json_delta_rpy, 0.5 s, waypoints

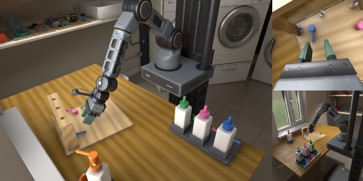R 625 30 80, 58 -18 -79, -34 -94 -3, 38. Base. Camera 849 693 647, -51 -66 -55, -77 64 -5

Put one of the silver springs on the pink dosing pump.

{"arm": {"position": {"x": 72.8, "y": -53.9, "z": -45.5}, "rotation": {"roll": -3.0, "pitch": -3.7, "yaw": 1.9}, "grip": 0.35}}
